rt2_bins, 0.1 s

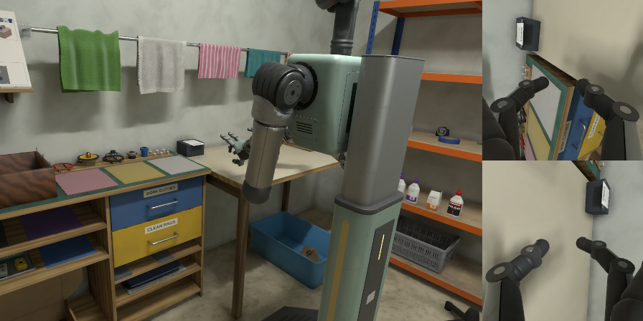R 649 -251 866, 75 43 -50, 51 12 85, 33, tips 0 -26 145, 23 102 129, 0 25 147, -23 103 129. L 604 -59 864, 86 -14 -49, -51 -12 -85, 33, tips 0 26 145, 23 -102 129, 0 -25 147, -23 -102 129. Base. Camera -529 875 1286, 72 -63 -29, -64 -76 6

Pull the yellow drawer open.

0 128 128 128 128 128 128 189 128 128 128 128 128 128 128 128 128 128 128 128 128 128 128 128 128 128 188 128 128 128 128 128 128 128 128 128 128 128 128 128 132 128
